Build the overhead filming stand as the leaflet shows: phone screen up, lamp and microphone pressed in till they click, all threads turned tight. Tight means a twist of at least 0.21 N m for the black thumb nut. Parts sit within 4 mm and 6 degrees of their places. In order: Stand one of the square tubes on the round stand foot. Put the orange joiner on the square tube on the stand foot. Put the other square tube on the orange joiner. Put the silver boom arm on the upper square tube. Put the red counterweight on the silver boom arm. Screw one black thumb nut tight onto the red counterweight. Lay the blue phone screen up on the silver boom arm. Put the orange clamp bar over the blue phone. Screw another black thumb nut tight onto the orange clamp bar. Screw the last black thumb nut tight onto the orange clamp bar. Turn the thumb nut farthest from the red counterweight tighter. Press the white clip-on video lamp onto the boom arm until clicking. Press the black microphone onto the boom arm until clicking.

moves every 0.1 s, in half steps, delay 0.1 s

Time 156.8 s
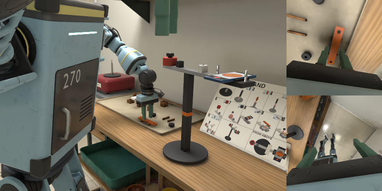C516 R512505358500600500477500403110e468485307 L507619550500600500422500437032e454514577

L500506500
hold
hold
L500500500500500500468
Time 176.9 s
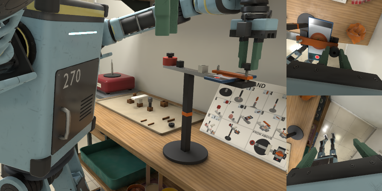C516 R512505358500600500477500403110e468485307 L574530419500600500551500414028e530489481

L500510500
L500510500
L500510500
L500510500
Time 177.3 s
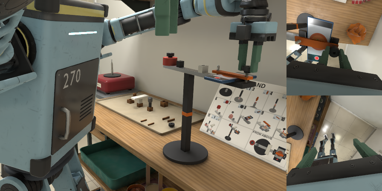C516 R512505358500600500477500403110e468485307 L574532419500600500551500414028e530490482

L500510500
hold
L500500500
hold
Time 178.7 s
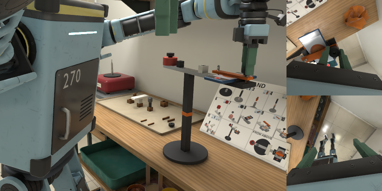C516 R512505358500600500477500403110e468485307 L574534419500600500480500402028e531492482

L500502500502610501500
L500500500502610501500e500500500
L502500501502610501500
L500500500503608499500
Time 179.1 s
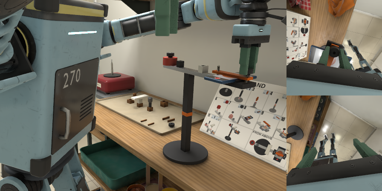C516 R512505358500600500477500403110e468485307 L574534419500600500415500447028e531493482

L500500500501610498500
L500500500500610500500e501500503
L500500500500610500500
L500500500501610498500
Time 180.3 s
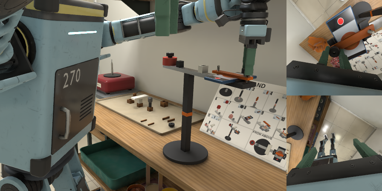C516 R512505358500600500477500403110e468485307 L574534419500600500532500595028e531495482

L500500500500564500500
L501500498500524500500
hold
L500500500
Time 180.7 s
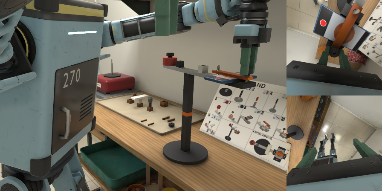C516 R512505358500600500477500403110e468485307 L574534419500600500573500569028e531496482

L500500500500500500511
hold
hold
hold
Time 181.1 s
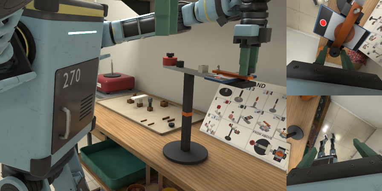C516 R512505358500600500477500403110e468485307 L574534419500600500573500569039e531496482

L500500500500492500500
L500500500500454500500
L500500500500414500500e501492503
L500500500500394500500
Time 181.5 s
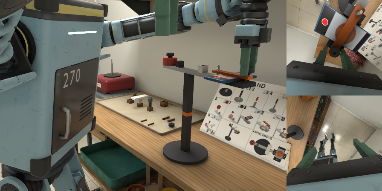C516 R512505358500600500477500403110e468485307 L574534419500600500562500578039e531496482

L500500500501388498500
L500498500500388500500
L500500500500390500500e497494501
L500502500500390500500
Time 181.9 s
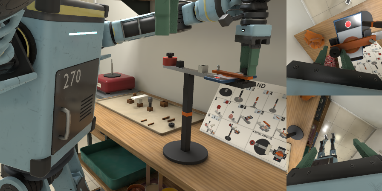C516 R512504358500600500477500403110e468485307 L574534419500600500487500599039e532495482

L500498500500390500500
L500500500500390500500e497496501
L500500500500388500500
L500500500498388499500
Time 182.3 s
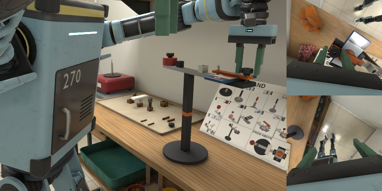C516 R512505358500600500477500403110e468485307 L574534419500600500419500558039e531494482

L500502500500390500500e499496502
L502500501500390500500
L500498500500390500500
L500500500500388500500e497496501
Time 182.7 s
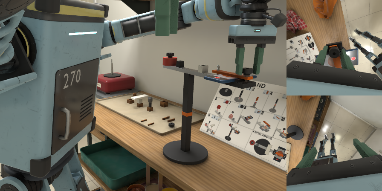C516 R512505358500600500477500403110e468485307 L574534419500600500402500480039e531494482

L500500500500388500500
L500500500498390499500
L498502499498390499500e498492503
L500500500500390500500
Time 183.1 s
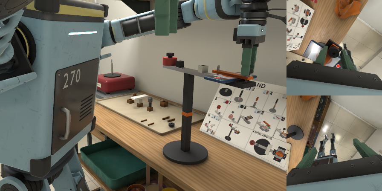C516 R512505358500600500477500403110e468485307 L574534419500600500449500414039e531493482

L500496500500390500500
L500502500500390500500
L500502500498388499500e501492503
L500500500498388499500
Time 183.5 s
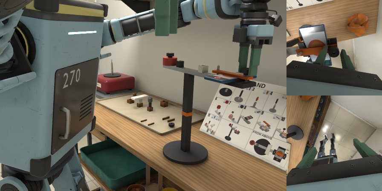C516 R512505358500600500477500403110e468485307 L574534419500600500528500404039e531492482

L499498502500390500500
L500498500500390500500e498492499
L500500500498390499500
L500502500498390499500
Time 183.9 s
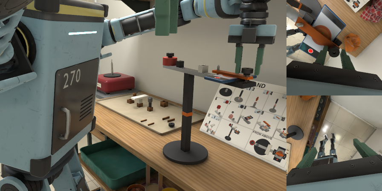C516 R512504358500600500477500403110e468485307 L574534419500600500589500455039e530490482

L500498500500396500500e497490498
L500500500500434500500
L500500500500476500500
hold
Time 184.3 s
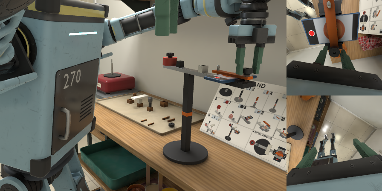C516 R512504358500600500477500403110e468485307 L574534419500600500597500522039e530489482

L500500500500500500484
hold
hold
hold
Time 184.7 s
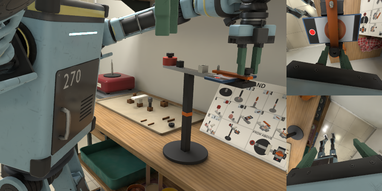C516 R512505358500600500477500403110e468485307 L574534419500600500597500524029e530489482

L500500500500508500500
L500500500500546500500
L500500500500588500500
L500500500500608500500e500504500
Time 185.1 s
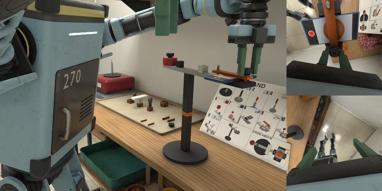C516 R512505358500600500477500403110e468485307 L574534419500600500599500510028e530489482

L502500501500610500500
L500500500500610500500
L500502500502610501500
L501500498502612501500e499502497
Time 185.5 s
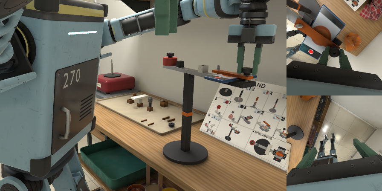C516 R512505359500600500477500403110e468485307 L574534419500600500576500435028e530491482

L500500500502612501500
L500498500500610500500
L500498500500610500500
L500500500503612499500e499502497
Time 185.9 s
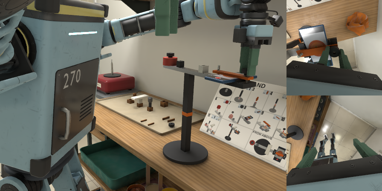C516 R512505358500600500477500403110e468485307 L574534419500600499504499400028e531492482

L501500498503612499500
L501498498500612500500
L500502500502610501500e501502498
L500500500501610498500
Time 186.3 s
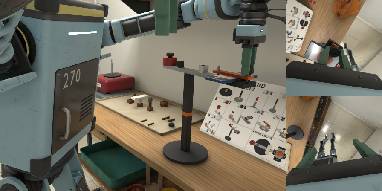C516 R512504358500600500477500403110e468485307 L574534419500600500429500429028e531493482

L501500498500612500500
L501498498500612500500
L500500500500612500500e498500499
L500500500501610498500
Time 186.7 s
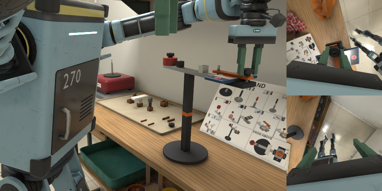C516 R512504358500600500477500403110e468485307 L574534419500600500400500504028e531494482

L501500498501610498500
L500504500502612501500
L501500498500612500500e502500501
L500500500500610500500
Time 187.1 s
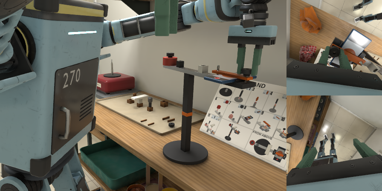C516 R512505358500600500477500403110e468485307 L574534419500600500435500576028e531495481

L500498500500610500500
L500498500500612500500
L500500500500612500500e499500502
L500500500500612500500
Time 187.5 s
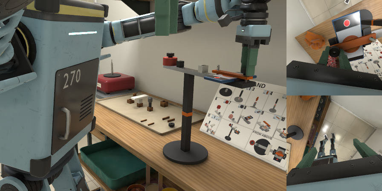C516 R512504358500600500477500403110e468485307 L574534419500600500512500599028e532496482

L502500501500604500500
L502502501502564501500
L500500500500524500500
hold
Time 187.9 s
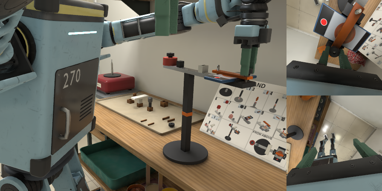C516 R512505358500600500477500403110e468485307 L574534419500600500572500569028e532496482

hold
L500500500500500500511
hold
hold
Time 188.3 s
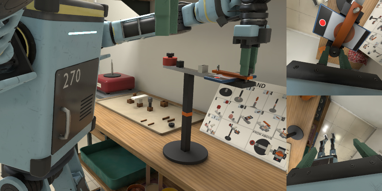C516 R512505358500600500477500403110e468485307 L574534419500600500574500568034e532496482

hold
L500500500500492500500
L500500500500454500500e500492500
L500500500500412500500
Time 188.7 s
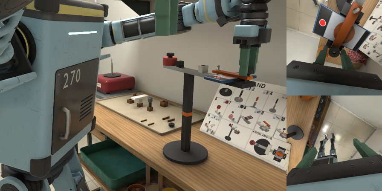C516 R512505358500600500477500403110e468485307 L574534419500600500572500569039e532496482

L500500500500392500500
L500500500500390500500
L500500500500390500500e498494499
L500500500500388500500
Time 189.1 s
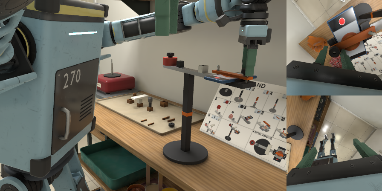C516 R512504358500600500477500403110e468485307 L574534419500600500498500600039e532495482

L500500500500388500500
L500502500500390500500e499496502
L500500500500390500500
L500498500500388500500
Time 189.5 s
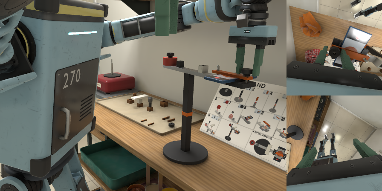C516 R512505358500600500477500403110e468485307 L574534419500600500433500574039e531495482

L500500500500388500500e499494502
L500500500500390500500
L500500500500390500500
L500498500500390500500
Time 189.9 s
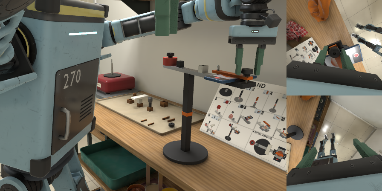C516 R512505358500600500477500403110e468486307 L574534419500600500400500501039e531494482

L500500500500388500500e497492501
L500500500498388499500
L500500500498390499500
L500500500500390500500
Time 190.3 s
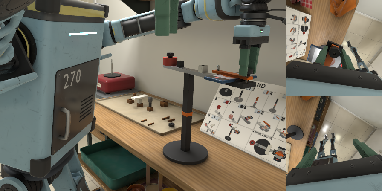C516 R512504358500600500477500403110e468485307 L574534419500600500432500427039e531493482

L500500500500388500500e497492498
L500500500500388500500
L500500500500390500500
L500502500500390500500e497494501
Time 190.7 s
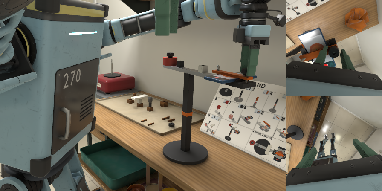C516 R512504358500600500477501403110e468485307 L574534419501600500508500400039e531492482

L500500500498390499500
L500498500498390499500
L500500500500390500500e497492501
L500500500500388500500
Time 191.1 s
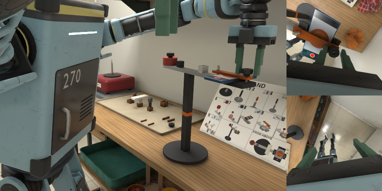C516 R512505358500600500477500403110e468485307 L574534419500600500578500438039e531491482

L500500500500388500500
L500498500498396499500
L500500500500436500500
L500500500500476500500
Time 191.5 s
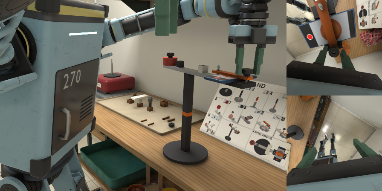C516 R512504358500600500477500403110e468485307 L574534419500600500599500514039e530490482

hold
L500500500500500500484
hold
hold
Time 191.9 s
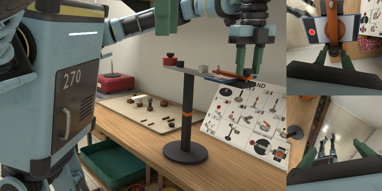C516 R512505358500600500477500403110e468485307 L574534419500600500597500524039e530490482

hold
L500500500500508500500
L500500500500546500500e497496501
L500500500500588500500
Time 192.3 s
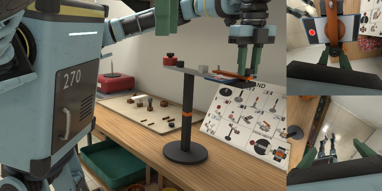C516 R512505358500600500477500403110e468485307 L574534419500600500598500522028e530490482

L500500500500608500500
L500502500502610501500
L500500500500610500500e502502501
L500500500500612500500
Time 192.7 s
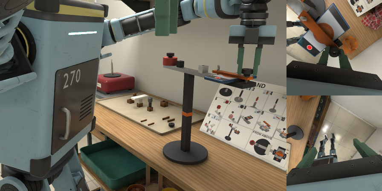C516 R512505358500600500477500403110e468485307 L574534419500600500582500443028e531491482

L500500500500612500500
L500500500500610500500
L500500500500610500500e500502500
L502500501500612500500
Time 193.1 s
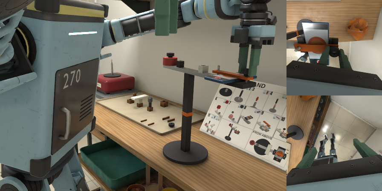C516 R512505358500600500477500403110e468485307 L574534419500600500524500403028e531492482

L502500501501612498500
L500502500503610499500
L501500498502610501500e499500497
L500500500502612501500
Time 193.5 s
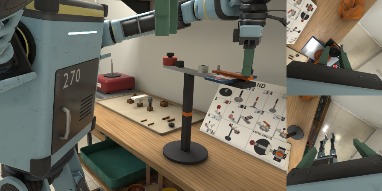C516 R512505358500600500477500403110e468485307 L574534419500600500445500416028e531494482

L500500500500612500500
L500498500501612498500
L500500500501610498500e500500500
L501500498500610500500
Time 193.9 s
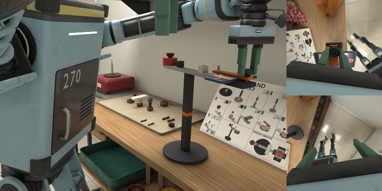C516 R512504358500600500477500403110e468485307 L574534419500600500401500484028e531494482

L501500498500612500500
L500502500501612498500e500502500
L500500500501612498500
L500500500500610500500
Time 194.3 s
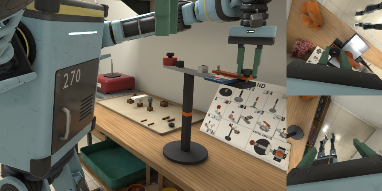C516 R512505358500600500477500403110e468485307 L574535419500600500421500561028e531495482

L502502501500610500500
L501500498500612500500e501498503
L500500500500612500500
L500500500500612500500
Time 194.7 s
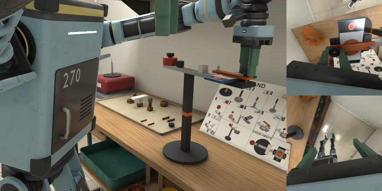C516 R512505358500600500477501403110e468485307 L574534419500600500492500600028e531495482

L500500500498612499500
L500502500500602500500e499500502
L500502500500564500500
L500500500500524500500
